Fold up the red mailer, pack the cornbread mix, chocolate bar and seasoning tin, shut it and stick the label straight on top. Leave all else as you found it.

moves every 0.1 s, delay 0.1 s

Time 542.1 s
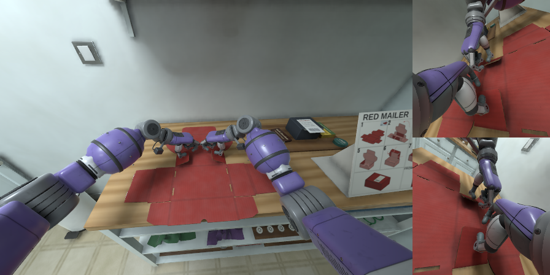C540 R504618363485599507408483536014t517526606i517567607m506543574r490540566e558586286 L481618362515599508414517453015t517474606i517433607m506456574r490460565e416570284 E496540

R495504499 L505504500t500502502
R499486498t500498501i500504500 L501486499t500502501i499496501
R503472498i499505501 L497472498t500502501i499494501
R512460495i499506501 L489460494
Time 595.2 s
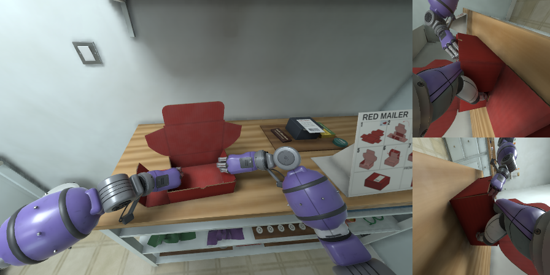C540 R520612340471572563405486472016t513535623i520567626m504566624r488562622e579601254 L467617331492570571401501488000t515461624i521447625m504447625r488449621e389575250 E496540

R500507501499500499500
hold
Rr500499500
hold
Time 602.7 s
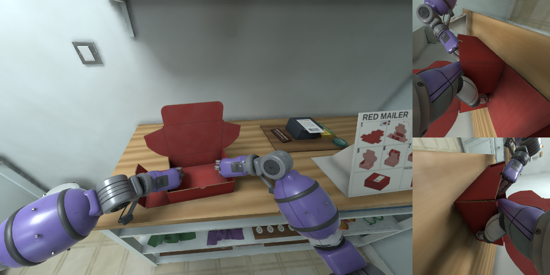C540 R519616340495574567401504487005t513538623i521558624m504559624r487558622e577602252 L466617331492569572401501488012t515468624i521440625m504440625r488441621e389574249 E496540

Lt500503500i500497500m500497500r499496500
Li500497500m500497500
L500500500t500503500i500496500m500497500r499496500
Lt500503500i500496500m500496500r500496501
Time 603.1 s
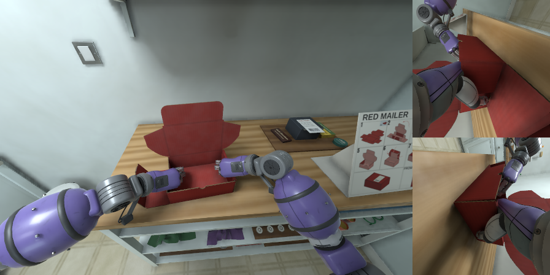C540 R519616340495574567401504487005t513538623i521558624m504559624r487558622e577602252 L466617331492569572401501488019t515471624i521437625m504436625r488436621e389574249 E496540

hold
Lr500498500
hold
hold
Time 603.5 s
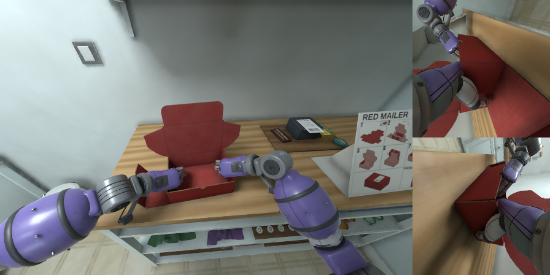C540 R519616340495574567401504487005t513538623i521558624m504559624r487558622e577602252 L466616331492568572401501488026t515473624i521433625m504433625r487432622e389574249 E496540

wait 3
L500501500
hold
hold
L498492498493500497500t500502500i500498500m500498500r500498500
L497482496486500494500t500504500i500497500m500497500r500497500
L496477496483501493500i500497500
L497478496482501493500i500497500m500497500r500497500
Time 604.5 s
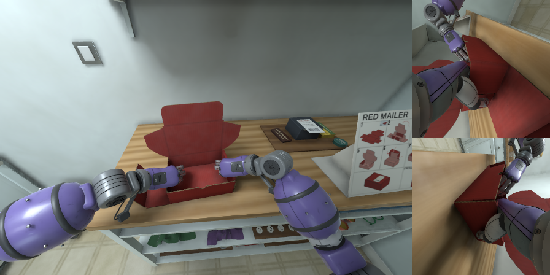C540 R519616340495574567401504487005t513538623i521558624m504559624r487558622e577602252 L466613330495575565401504488029t515475624i521431625m504431625r487431621e387570251 E496540

L497479497482501493500t500502501i500497500
L496478497482501493500t500503501i500497500m500497500r500497500
Rt502514494m500499499 L496479497482501493500r500497500
L495479497482501493500t500502500i500498500m500498500
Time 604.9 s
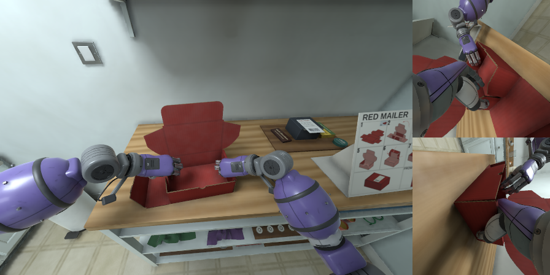C540 R519616340495574567401504487005t513538623i521558624m504559624r487558622e577602252 L465605327504590544401511488036t515478625i521428625m504428625r487428621e385562256 E496540

L493482497484501492500t500503500i500497500m500497500r500497500
L491485498488501492500t500502500i500498500m500498500r500499500
L488488498494502491500t500505500i500495500m500495500r500495500
L486490498499502490500t500502500i500499500m500498500r500498500
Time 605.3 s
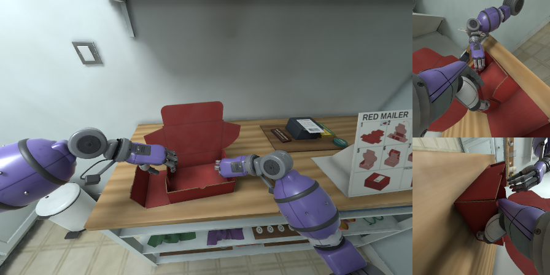C540 R519616340495574567401504487005t513538623i520557624m504559623r487558622e577602252 L462597325515596523403519486042t515481625i521425625m504425625r487424621e384558257 E496540

L484493498501502490500t500506500i500494500m500494500r500494500
L483494500502502490500t500502500i500499500m500499500r500499500
L482495500502501490500t500507500i500493500m500494500r500494500
L482495500502501490500t500502500i500499500m500499500r500499500
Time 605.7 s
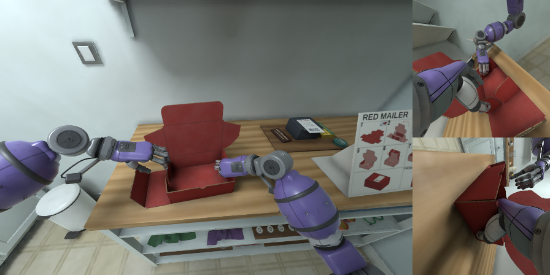C540 R519616340494574567401504487005t513538623i520557624m504559623r487558622e577602252 L457593324530593522406533489051t515486625i521420625m504420625r487420621e381558252 E496540

L482495500502502490500t500507500i500493500m500493500r500493500
L482494500502502490500t500502500i500498500m500498500r500498500
L482495500501502490500t500507500i500493500m500493500r500493500e497500492
L482495500501502490500t500503500i500498500m500497500r500497500
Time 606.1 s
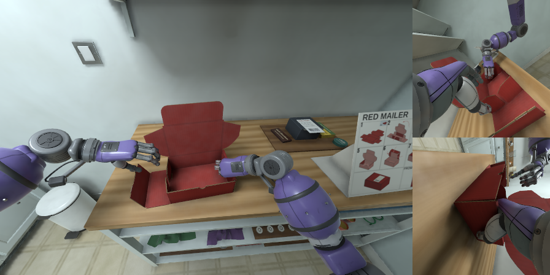C540 R519616340494574567401504487005t513538623i520557624m504559623r487558622e577602252 L449590324544587524412547493061t515491625i521415625m504415625r487415621e380559246 E496540

L484496500502502490500t500508500i500493500m500492500r500492500
L485498500502502490500t501503500i500497500m500497500r500497500
L488501500501502490500t501507500i500492500m500493500r500493500
L490504500501502491500t500504500i500496500m500497500r500497500
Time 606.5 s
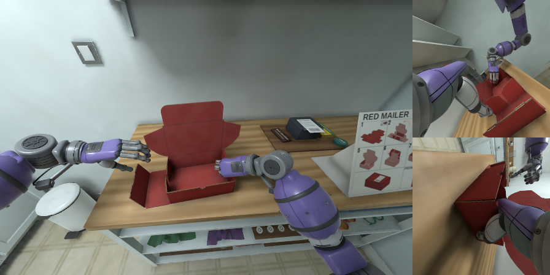C540 R519615340494574567401504487005t512538623i520557624m504559623r487558622e577602252 L443588324557578525420560496074t515497625i521409626m504409626r487408622e380560244 E496540

L493509500501501493500t500507500i500493500m500493500r500493500e506514499
L497514500501501496500t500504500i499497500m500496500r500496500e507516499
L502519500500501497500t500506500i499494500m500493500r501493500e508516501
L505523501500500497500m500496500r501496500e510518502
